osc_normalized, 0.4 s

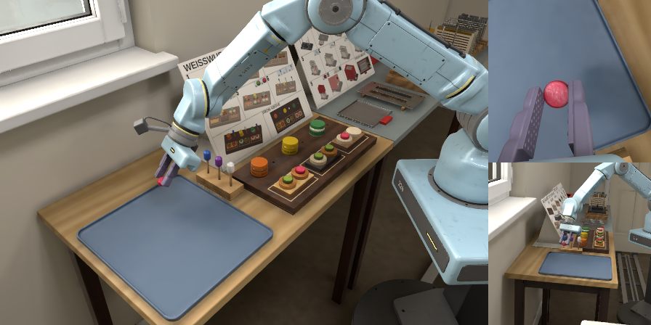R 746 -30 105, 50 30 -81, 52 -86 1, 25. Camera 586 703 647, -3 -82 -57, -100 3 0

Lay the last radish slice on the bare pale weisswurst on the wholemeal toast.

[-0.524, -0.292, 0.073, -0.011, 0.008, 0.163, 0.31]
